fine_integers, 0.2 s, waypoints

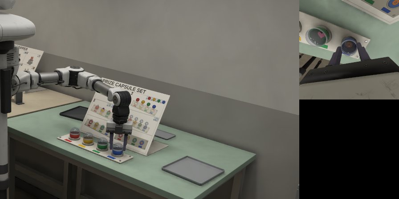R 526 -417 906, 0 0 -100, 56 -83 0, 47. Base. Camera -867 -1486 1610, 80 53 -26, 57 -81 10
52622,-41747,90570,-30027,-9228,-81,4727,0,0,0

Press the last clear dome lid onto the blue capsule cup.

52627,-41761,89443,-29941,-9379,-11,3798,77,-17,2
